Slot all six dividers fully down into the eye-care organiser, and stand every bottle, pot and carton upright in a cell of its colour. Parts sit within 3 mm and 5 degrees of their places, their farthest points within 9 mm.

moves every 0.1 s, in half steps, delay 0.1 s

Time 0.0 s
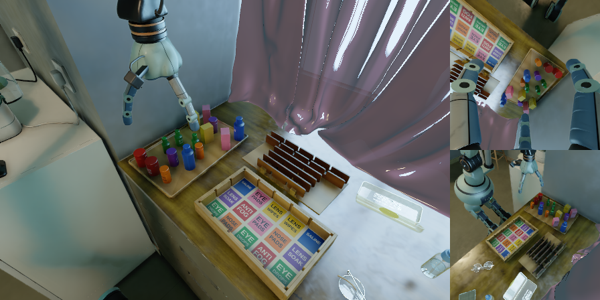C543 R469573358500600500423500564142t500418647i571541647m429541647e420489290

hold
B505499500
B518497500
B533495500
B543494500
B544494499
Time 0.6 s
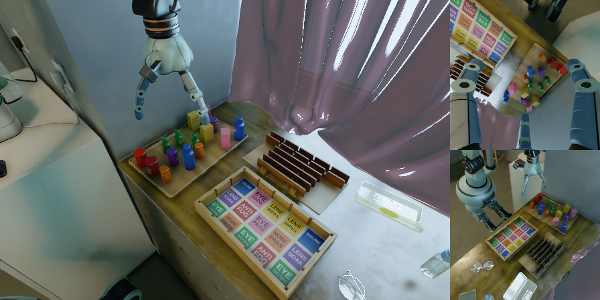C543 R476573364500600500423500564142t500418647i571541647m429541647e425489295

B535495499
B519497500
hold
hold
hold
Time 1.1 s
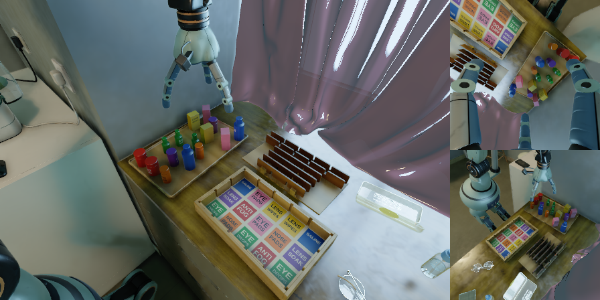C543 R486574373499600499423500564142t500418647i571541647m429541647e437489305

hold
hold
hold
R500498500t500501500i499500500m501500500
R504492500500502500500t500512500i490494500m510494500
R508484501500506500500
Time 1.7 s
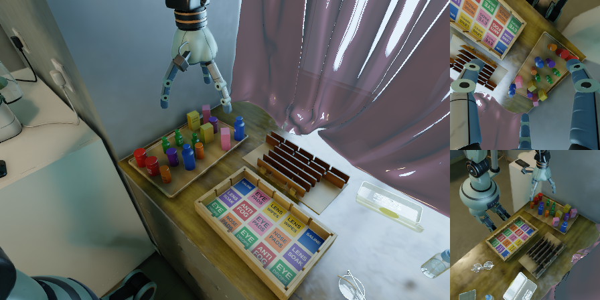C543 R486573372500600500423500564142t500418647i571541647m429541647e436489305

R514482501500510500500t500510499i491495499m509495499
R522486503500514500500t500507499i491495499m509495499
R530492504500520500500t500506500i490494500m510494500
R538496506500526502500t500505500i490494500m510494500
R549498507502532502500t500506500i489494500m511494500
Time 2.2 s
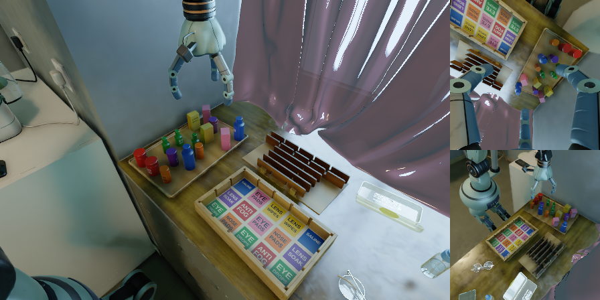C543 R492570373499600500433500574108t500435647i553530647m447530647e440491307

R559502508502538500500t500507500i490494500m510494500
R563504508502540500500t500508500i490494500m510494500
R563506510502542500500t500509500i490494500m510494500
R563510510502542500500t500509500i490494500m510494500
R563516508502542500500t500509500i490494500m510494500
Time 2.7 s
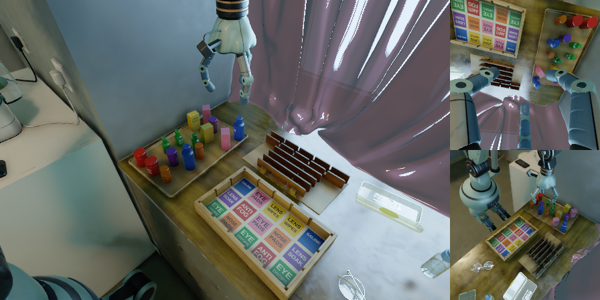C543 R506570375499600501461498592080t500446647i539523647m461523647e447495312

R559526508502540500500t500511500i490494500m510494500
R557534508502538500500t500512500i489494500m511494500
R557540508502538498500t500512500i489494500m511494500
R557544508502536498500t500512500i489494500m511494500
R555546507502536498500t500512500i490494500m510494500
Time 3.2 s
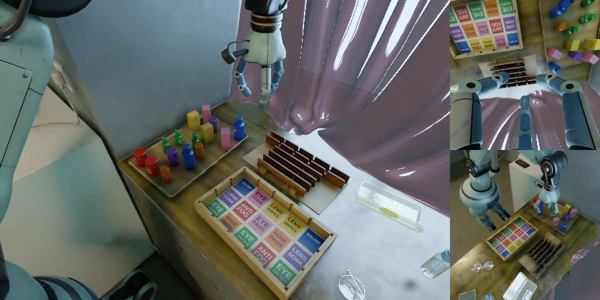C543 R522578378499600503498497600045t500463647i524514647m476514647e458504319

R553544507502536500500t500512500i495497500m505497500
R553544509502536500500t500512500i496498500m504498500
R553546507502534498500t500503499i495497498m505497498
R553548507502534498500t500511494i483490490m517490490
R553546509502536498500t500503499i496498498m504498498
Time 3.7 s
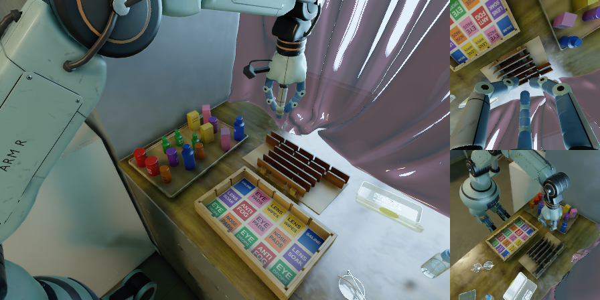C543 R537590380501600504531496595019t500480646i514508647m486508647e469516324

R553546509502536498500t500512496i488493493m512493493
R553546507502534498500t500518491i480489484m521489484
R551548507502532498500t500498503i507505504m493505504
R545552507502530498500
R538554506502526498500i508506505m491506505
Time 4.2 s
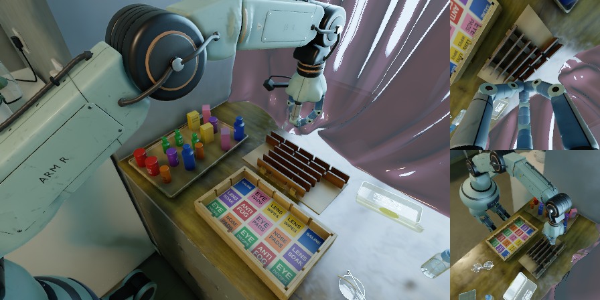C543 R551603382503600504560494579000t500490643i506502642m494502642e480533328

R532554504502522498500i505503502m495503502
R526554504502516498500i502501500
R518556503500512498500
R510550501
R504544502500502500500
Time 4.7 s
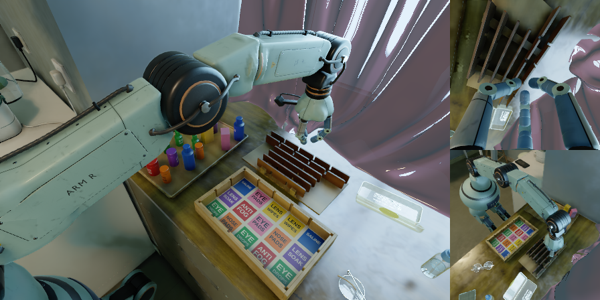C543 R560618383505600504574493566016t500484647i514508646m486508647e486548330

R500536500
R500526500
R500518500
R500512500
R500506500
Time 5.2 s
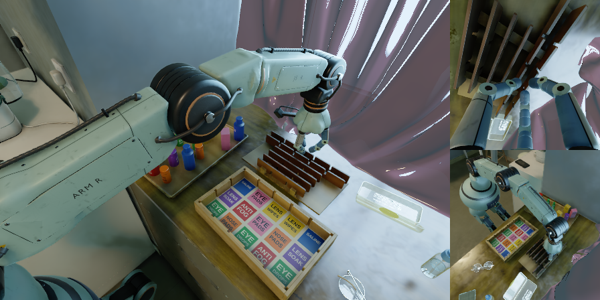C543 R560627383505600504575493566016t500484647i514508646m486508647e487552331

hold
hold
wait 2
R496502498
R492504497
R494506496
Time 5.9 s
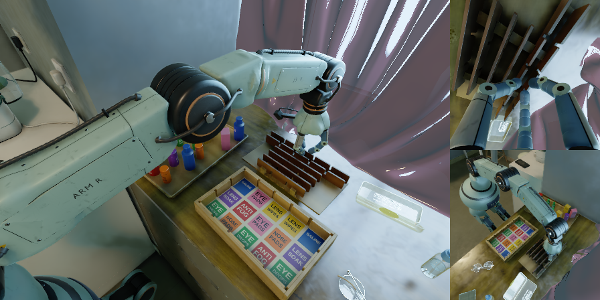C543 R560628383505600504575493566016t500484647i514508646m486508647e487552331

R498512498
R500520498
R500524500
R500520500
R500512500
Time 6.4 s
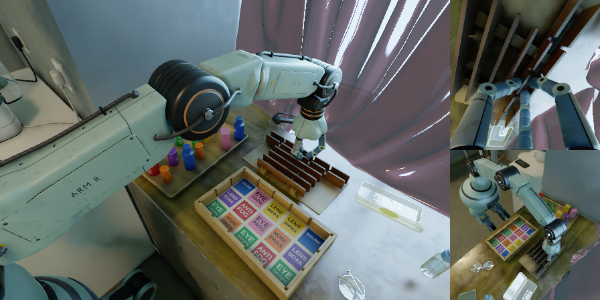C543 R559632383505600504575493566016t500484647i514508646m486508647e486551331

R500506500
hold
hold
Rt500505500i497498501m505498500
hold
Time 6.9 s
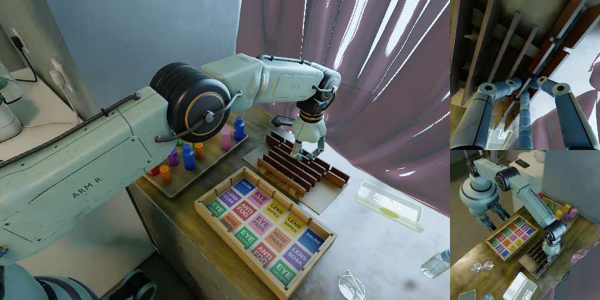C543 R559634383505600504575493566016t500484647i514508646m486508647e487552331

Rt500505500i496498500m505497500
Rt500501500i495497500m505497500
Rt500500499i494497499m505496499
Ri494497499m506496499
Ri494496499
